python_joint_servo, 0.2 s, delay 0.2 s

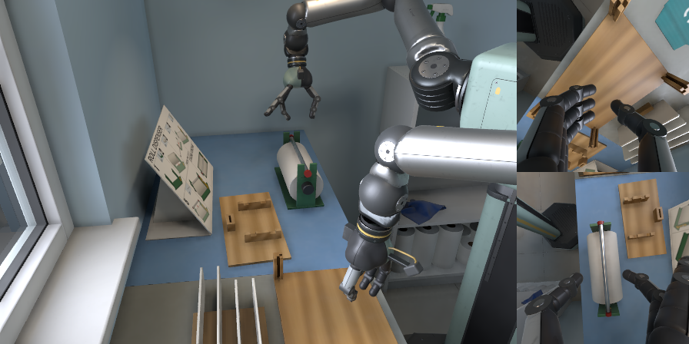R joints 51 141 -75 99 -72 49 93, 104 -643 271, 22 31 -93, 81 -58 0, 59, tips 0 -39 145, 23 103 129, 0 37 146, -23 103 129. L joints 101 -6 -103 84 -71 12 3, 471 -136 145, 0 -10 -99, 100 4 -1, 22, tips 0 21 145, 23 -19 146, 0 -19 147, -23 -19 147. Torso joints 716. Base. Camera 990 179 732, -57 -66 -48, -75 66 -3
right.servo_j([0.890, 2.456, -1.303, 1.726, -1.263, 0.858, 1.619])
right.gripper.move(0.059)
right.move_thumb(0.000, -0.039, 0.145)
right.move_index(0.023, 0.103, 0.129)
right.move_middle(0.000, 0.037, 0.146)
right.move_ring(-0.023, 0.103, 0.129)
left.servo_j([1.759, -0.097, -1.798, 1.466, -1.239, 0.213, 0.058])
left.gripper.move(0.022)
left.move_thumb(0.000, 0.021, 0.145)
left.move_index(0.023, -0.019, 0.146)
left.move_middle(0.000, -0.019, 0.147)
left.move_ring(-0.023, -0.019, 0.147)
torso.move(0.716)
base.move(0.000, 0.000, 0.000)

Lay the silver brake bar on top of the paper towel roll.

finish()
